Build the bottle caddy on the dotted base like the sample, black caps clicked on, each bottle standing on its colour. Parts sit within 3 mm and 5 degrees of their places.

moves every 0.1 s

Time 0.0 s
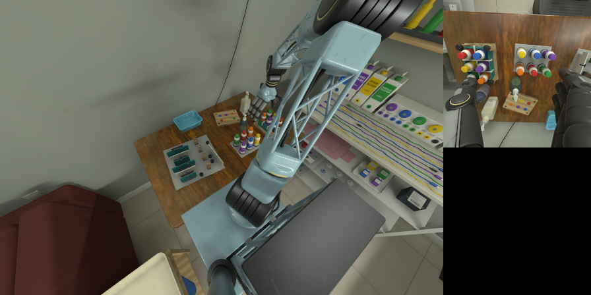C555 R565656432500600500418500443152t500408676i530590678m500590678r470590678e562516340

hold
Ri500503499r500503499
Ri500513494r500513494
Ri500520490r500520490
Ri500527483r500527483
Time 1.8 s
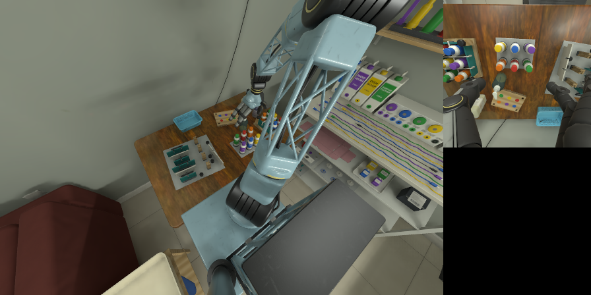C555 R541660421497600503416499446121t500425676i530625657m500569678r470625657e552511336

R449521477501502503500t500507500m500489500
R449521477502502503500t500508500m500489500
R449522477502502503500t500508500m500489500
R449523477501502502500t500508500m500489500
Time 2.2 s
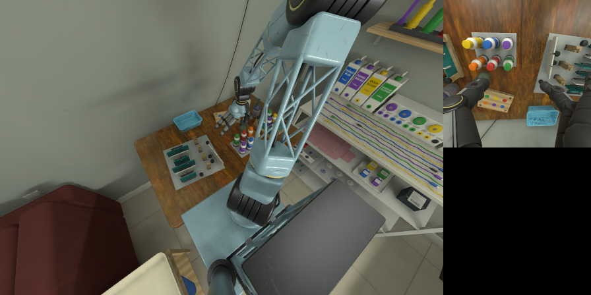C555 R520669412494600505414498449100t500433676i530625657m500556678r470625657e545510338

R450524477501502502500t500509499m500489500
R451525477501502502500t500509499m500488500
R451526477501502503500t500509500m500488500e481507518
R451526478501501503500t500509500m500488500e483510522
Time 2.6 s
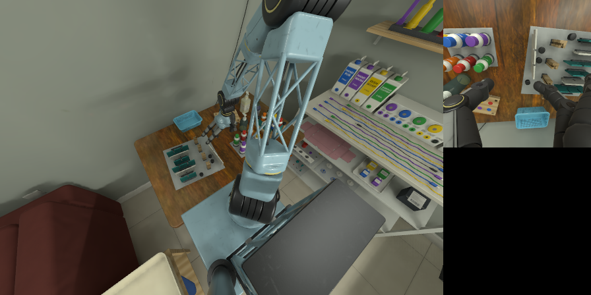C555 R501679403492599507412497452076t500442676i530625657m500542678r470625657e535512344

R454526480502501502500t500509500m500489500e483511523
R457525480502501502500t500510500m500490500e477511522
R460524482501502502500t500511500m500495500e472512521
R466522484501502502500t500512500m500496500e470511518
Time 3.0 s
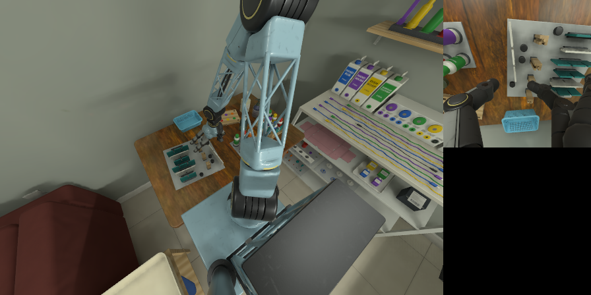C555 R483689395490599509412495454054t500453676i530625657m500530678r470625657e526517353

R470521487t500512500e467510514
R474520488501501501500t500512500e465510511
R478519490501501501500t500504499i500499501m500492498r500499501e463509507
R484517492t500501500i500500501m500499500r500500501
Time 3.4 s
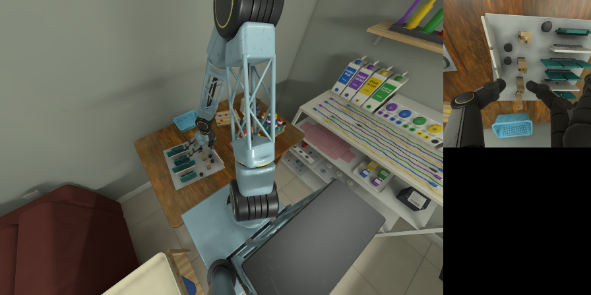C555 R472698390489599510411494455038t500466676i530625657m500527678r470625657e512521358

R490514495t500502500m500501500
R494509498t500504499m500497499
R498504499t500516496i500496503m500477492r500496503
Rt500501501i500501499m500502501r500501499
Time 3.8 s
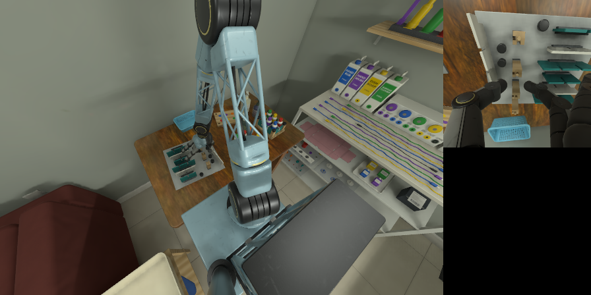C555 R469702388488599510411494455025t500470675i530622659m500519675r470622659e503523358

Rt500499502i500503497r500503497
Rt500496502i500505496m500514504r500505496
Ri500504496r500504496
Ri500502498r500502498
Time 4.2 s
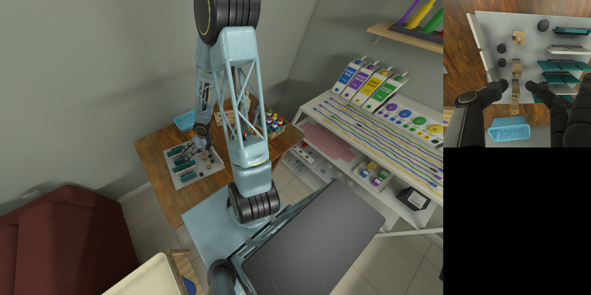C555 R469702388488599510411494455034t500470676i530624658m500527678r470624658e503523358

R500501500
R500506499
R500513498
R499520497
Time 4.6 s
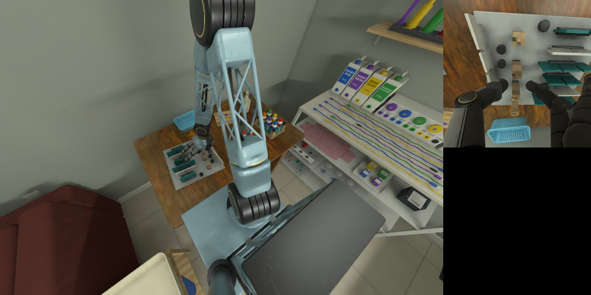C555 R469704388488599510411494455035t500470676i530625657m500528678r470625657e499524359

R499523498
R500522500
R501519501501499500500
R500515501
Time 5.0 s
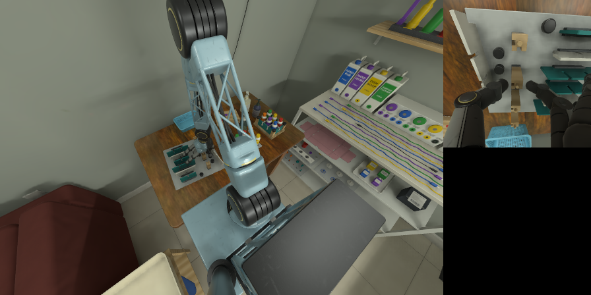C555 R469713388488599510411494455035t500470676i530625657m500528678r470625657e485531361

R500511499
R500505500
hold
hold
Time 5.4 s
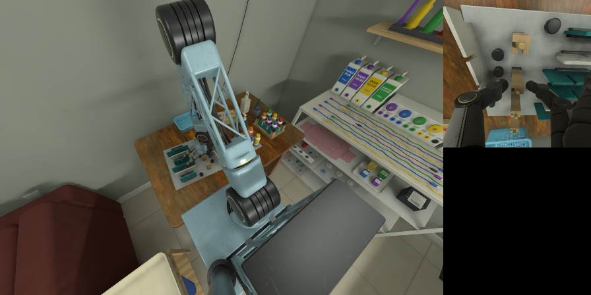C555 R469716387488599511411494454035t500470676i530625657m500528678r470625657e479534361

R500500500t500502500m500499500
Rt500505500m500495500
Rt500505500
Rt500505500m500495500
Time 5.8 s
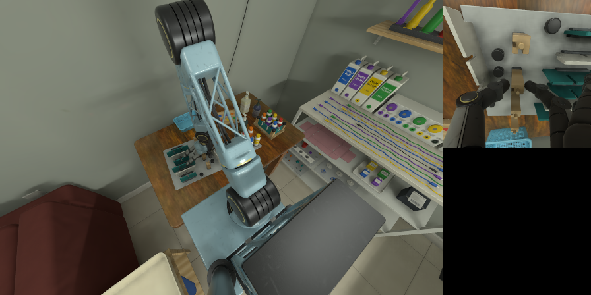C555 R469716387488599511411494454028t500474676i530625657m500524678r470625657e479534361

Rt500505500m500495500
Rt500502500m500499500
Rt500509497i500498502m500486495r500498502
Rt500523490i500493506m500466483r500493506
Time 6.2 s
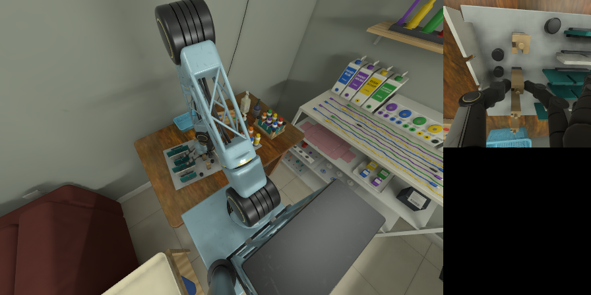C555 R469716387488599511411494454020t500477676i530624657m500521678r470624657e479534361

Rt500534482i500493506m500452470r500493506
Ri500492506m500454472r500492506
Rt500531484i500492506r500492506
Ri500492506r500492506
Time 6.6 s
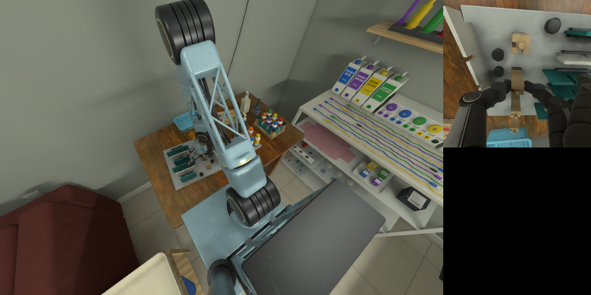C555 R469716387488599511411494454016t500480674i530615665m500519677r470615665e479534361

Rt500531484i500492505m500453471r500492505
Ri500492505r500492505
R500495500i500492505r500492505
R500486500i500492505r500492505
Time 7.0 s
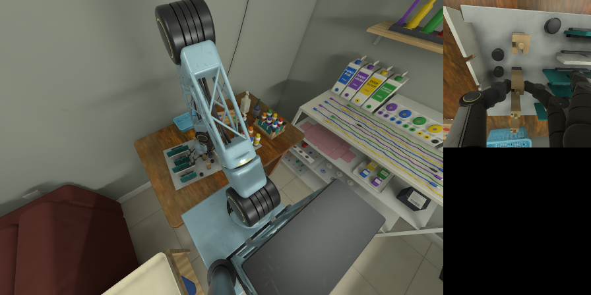C555 R469716387488599511411494454016t500480674i530605672m500519677r470605672e480533361

R501479502500501500500
R501477505499503500500
R501478509499505500500
R502478512500505500500
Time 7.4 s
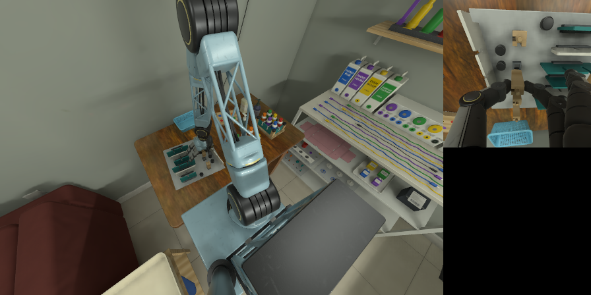C555 R469707389489599511409494458016t500480674i530599675m500519677r470599675e494526360

R503478514500506500500
R504478524500511501500e539492501
R506478537500516501500e534495502
R506481543500519500500e524499504
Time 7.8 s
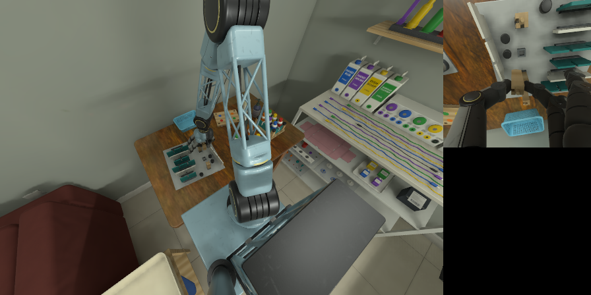C555 R470698399490599513404494471016t500480674i530599675m500519677r470599675e509523359

R506486544499520500500e515503507
R507492544500520500500e507506509
R507494544500520500500e503507510
R507496544501520500500e500509511
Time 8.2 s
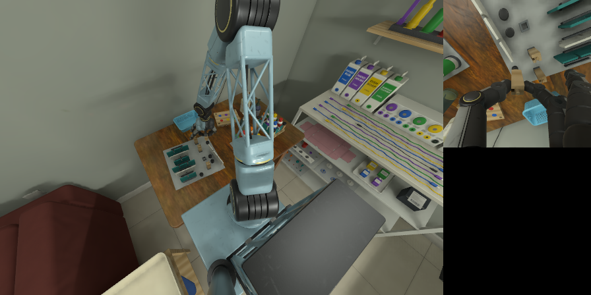C555 R473694417494599514400494499016t500480674i530599675m500519677r470599675e514525363

R507497544501520500500e497510513
R508500544501519500500e495512514
R507500544500519500500
R506502544500519500500
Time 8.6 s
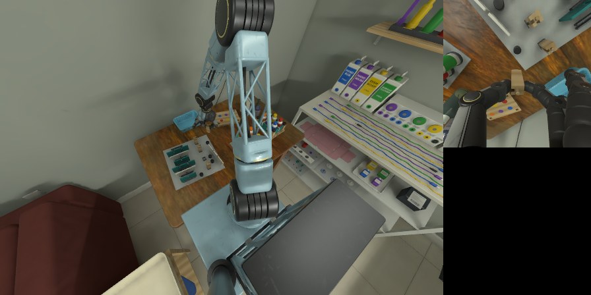C555 R476693434498599515404494526016t500480674i530599675m500519677r470599675e513529369

R506502544501520499500
R507504544501520499500
R507504544501520500500
R508505544501519500500
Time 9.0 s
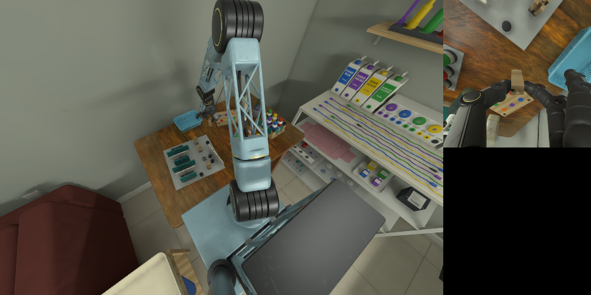C555 R479694452503599515415495552016t500480674i530599675m500519677r470599675e510537376

R507506544501519500500
R506507544501519500500
R506508544501520500500
R508509544501520499500
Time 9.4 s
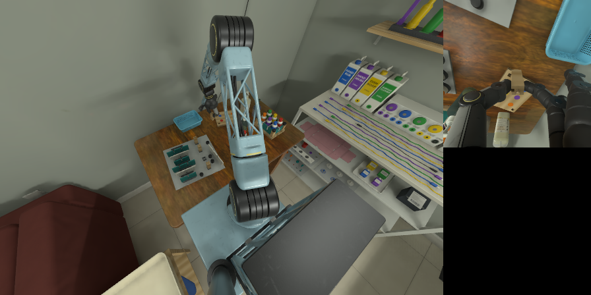C555 R482697470507599513432495573016t500480674i530599675m500519677r470599675e507547384

R506509544501519499500
R506511544501519500500
R507512544501519500500
R507514541501518500500
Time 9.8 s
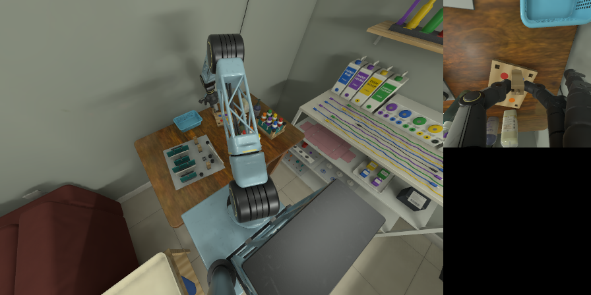C555 R485702488510599511454495589016t500480674i530599675m500519677r470599675e503561393

R505514536501516500500
R505514529501513500500
R504513523501510500500
R502512515501506500500
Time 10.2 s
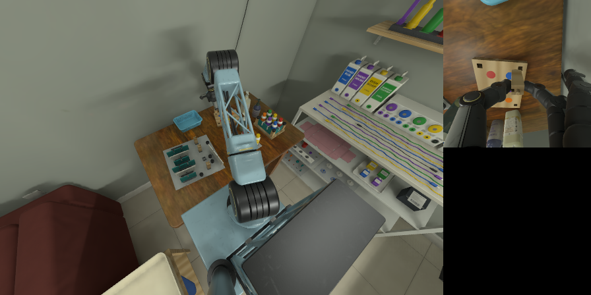C555 R487707500512599509473495596016t500480674i530599675m500519677r470599675e501575400

R501510508501503500500
R501505503501501500500
hold
hold
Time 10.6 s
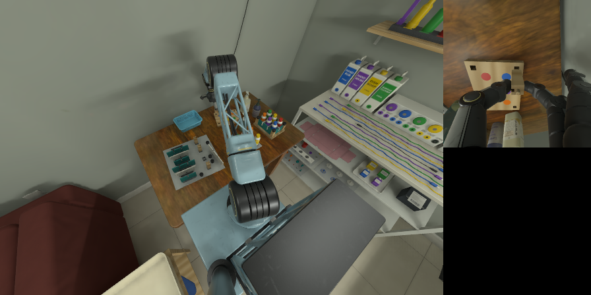C555 R487710502513599509476495597016t500480674i530599675m500519677r470599675e501579402

hold
R499501500
R499503501501500500500
R499505501
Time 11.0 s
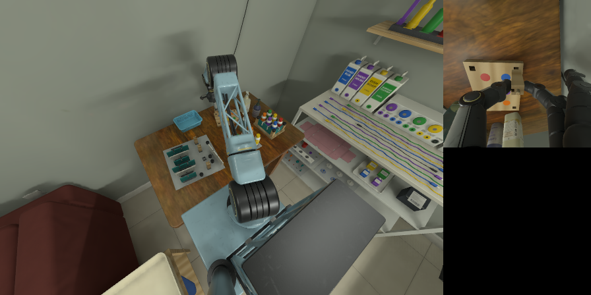C555 R487711503513599510476494597016t500480674i530599675m500519677r470599675e500579402

R500506501
R500506500
R500505500
R500505500
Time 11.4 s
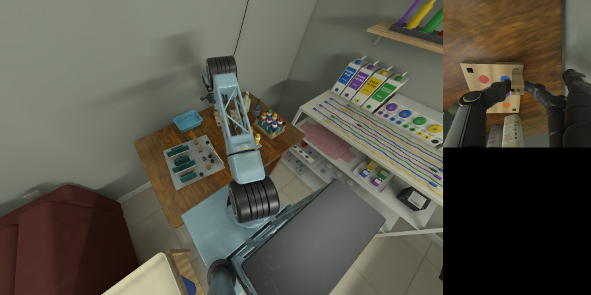C555 R487713503513599510476494597016t500480674i530599675m500519677r470599675e500581402

R500505500
R500506500
R500506500
R500506500
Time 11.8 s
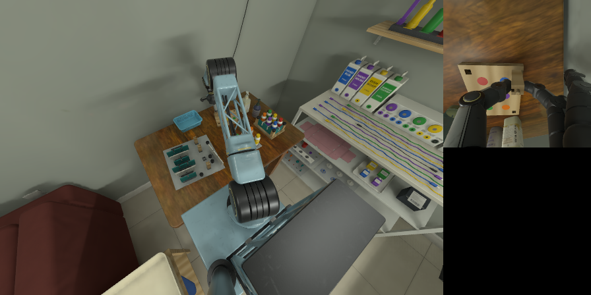C555 R487715503513599510476494597016t500480674i530599675m500519677r470599675e500582403

R500506500
R500504499
R500502499
hold
hold
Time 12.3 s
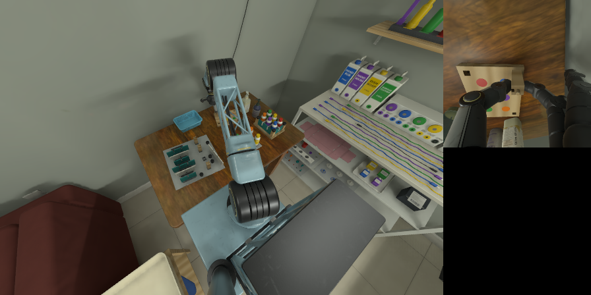C555 R487716503513599510476493597017t500479675i530599675m500520677r470599675e500583403

Rt500523490m500464482
Rt500507497m500489496
Rt500499500m500499500
Rm500501500
hold
Rt500499500
Rt500497500m500501500
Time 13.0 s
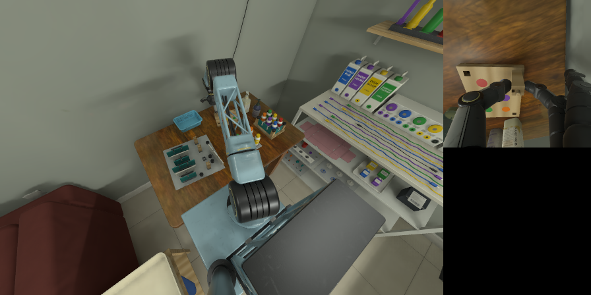C555 R487717503513599510476494597021t500478675i530599675m500522677r470599675e500583403

Rt500497500
hold
hold
R500497500
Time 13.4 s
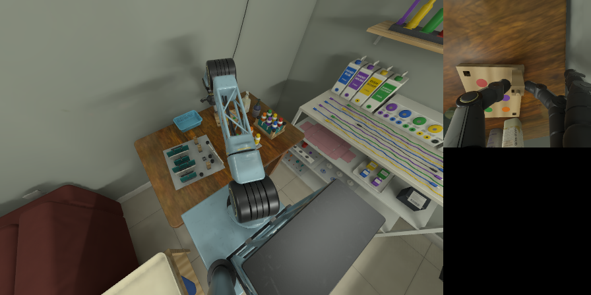C555 R487717503513599510476494597025t500475675i530599675m500523678r470599675e500583403

R500489500
R500479500i500503498m500501500r500503498
R500473498t500499500i500512492r500512492
R497472494t500497501i500518488m500503500r500518488
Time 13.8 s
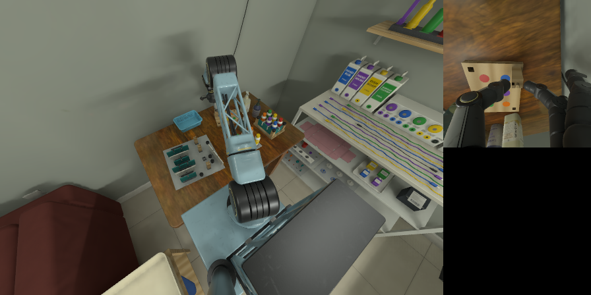C555 R487710503513599510475493597026t500475675i530603673m500524678r470603673e500579401

R491475481500498501500t500496501i500516489m500504500r500516489
R484478466499497502500t500496501i500513490r500513490e501462482
R479483453499496502500i500508493r500508493e500458478
R477487448498496503500i500506495r500506495e497459476
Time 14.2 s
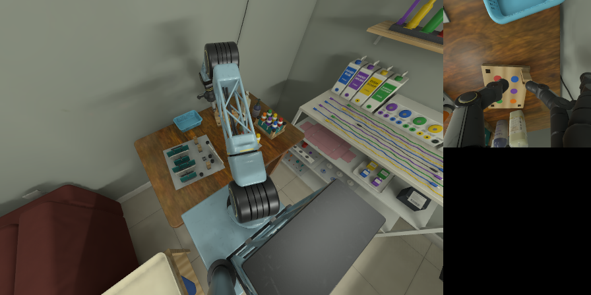C555 R481701491510599510472493596033t500471676i530621660m500527678r470621660e500564394

R475491445498496503500e495462476
R475492445498496503500
R474495444498496503500
R475497445498496503500
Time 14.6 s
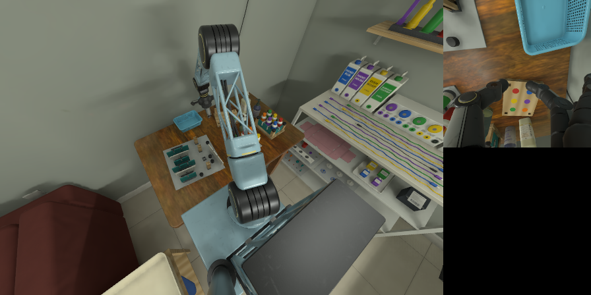C555 R471698469506599510467493594034t500470676i530624657m500528678r470624657e498549384

R475498445498496502500
R475499445498496502500
R474501445498496503500
R475503446498496503500
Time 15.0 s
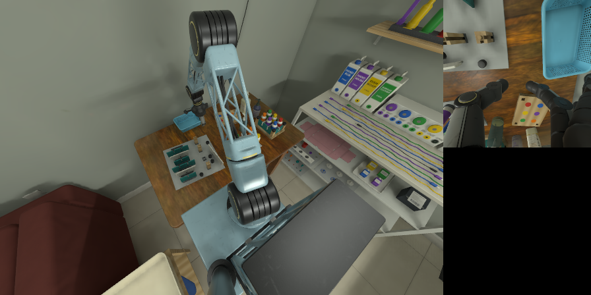C555 R461698447502600508462493592034t500470676i530624657m500528678r470624657e494540375

R477506450498496503500
R480508455498496502500
R484510463498497502500
R487511472498497501500
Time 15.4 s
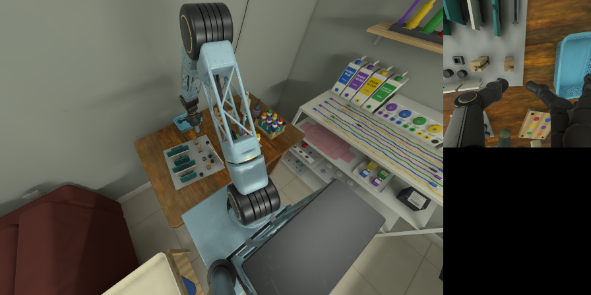C555 R453701428498600507457493590034t500470676i530624657m500528678r470624657e490536369

R492511483
R495510491
R499506497
hold
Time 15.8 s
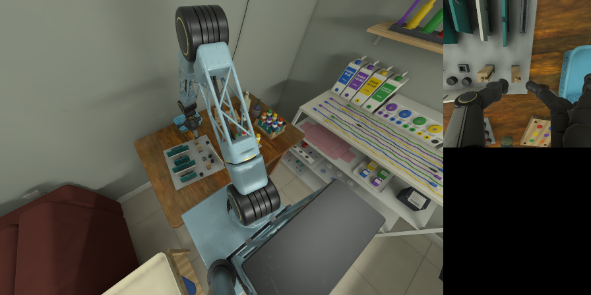C555 R450705423498600506456494589034t500470676i530624657m500528678r470624657e487537370

hold
hold
R500508500
R500516500
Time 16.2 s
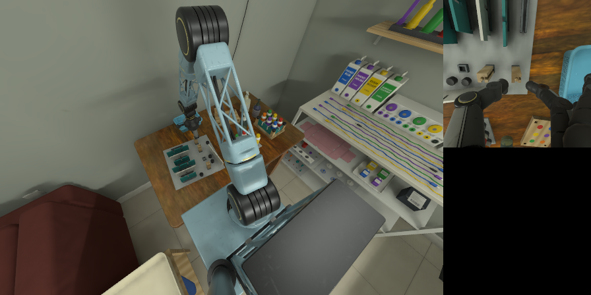C555 R450705423498600506456494589034t500470676i530624657m500528678r470624657e487538370

R500523500
R500523500
R500519499
R500513499
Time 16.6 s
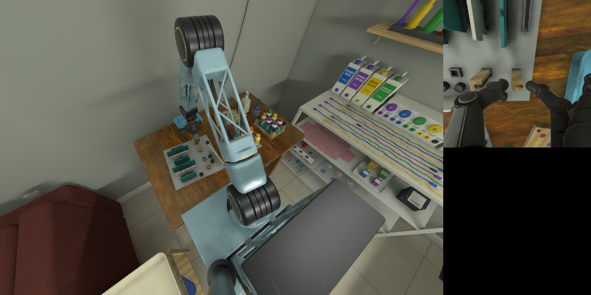C555 R450714423498600505456495590034t500470676i530624657m500528678r470624657e484544374

R500506500
hold
hold
Rt500502500m500499500
R500500500t500505500m500496500
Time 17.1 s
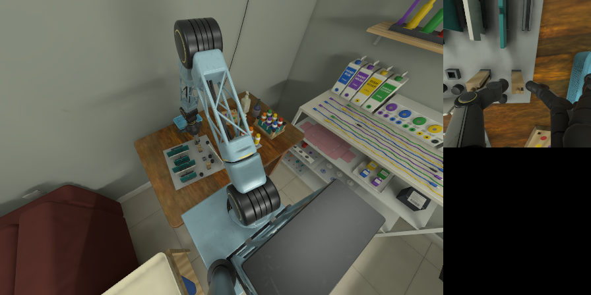C555 R450716423498600505456494589033t500471676i530624657m500527678r470624657e484545375

Rm500492500
Rt500505500m500496500
Rt500505500m500496500
Rt500503499m500496499
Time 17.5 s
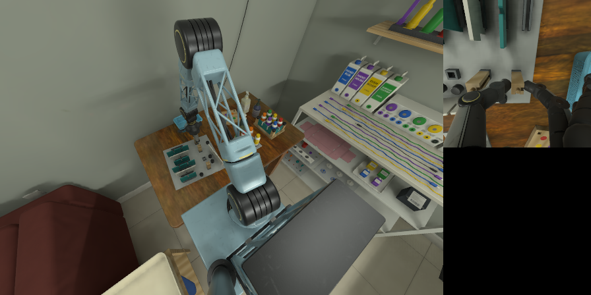C555 R450716423498600505456494589022t500477676i530624657m500522678r470624657e484545375

Rt500514494i500496504m500477491r500496504
Rt500527487i500493506m500459478r500493506
Rt500535481i500493506m500450467r500493506
Ri500492506m500451468r500492506
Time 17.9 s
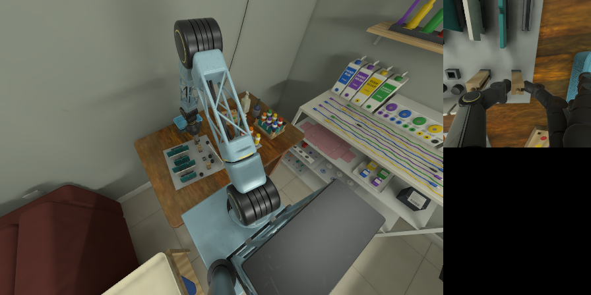C555 R450716423498600505456494589016t500479674i530618663m500518677r470618663e484545375

Ri500492506m500451468r500492506
Ri500492506r500492506
Ri500492505m500450468r500492505
Ri500492505r500492505
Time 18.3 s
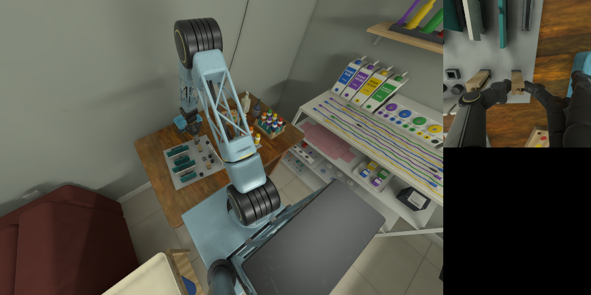C555 R450716423498600505456494589016t500479674i530608670m500519677r470608670e484545375

R500495500
R500487500i500493504r500493504
R505479505
R512476513500501501500
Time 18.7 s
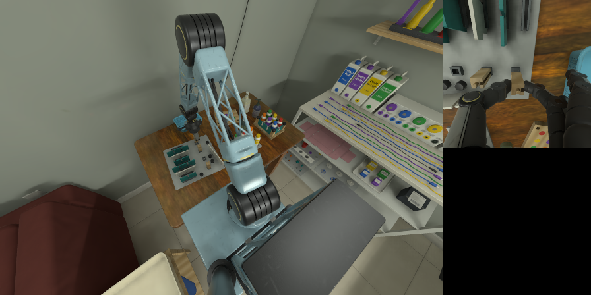C555 R452710424498600506456494589016t500479674i530600674m500519677r470600674e486542374

R521479525500503501500
R530484534500505500500i500498501r500498501
R535488541500505500500
R538492543500505500500e531506516
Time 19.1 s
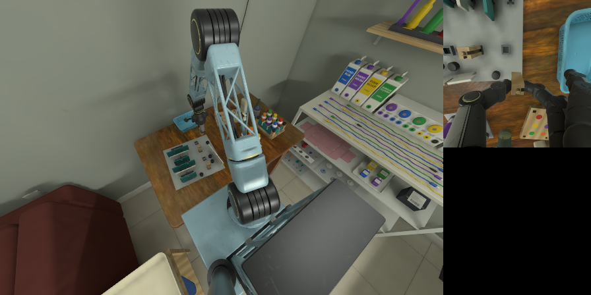C555 R463704438498600506461494592016t500479674i530599675m500519677r470599675e496540376

R539495544500506500500e529510517
R539498544500506500500e526512517
R537501544500505500500e523515518
R538503544501505500500e522517519
